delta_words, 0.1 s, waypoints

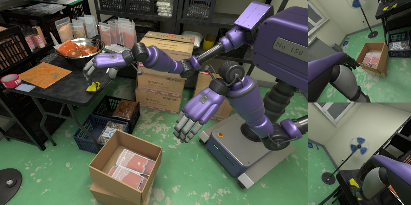R -342 602 821, -53 85 -4, -81 -52 -25, 45, tips 26 46 218, 37 117 219, 7 118 219, -22 118 213, -48 122 191. L 230 676 565, 10 99 6, 86 -12 50, 168, tips 26 19 216, 37 -182 218, 7 -183 219, -22 -184 213, -49 -181 180. Camera 1402, 2 68 74, 100 -3 0

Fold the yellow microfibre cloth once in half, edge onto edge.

R right 4 up 4 near 2 ccw 1 tipright 1 close 1t500500500i500499500m500500500r500500500l500500500 L up 1 near 1 tipaway 0
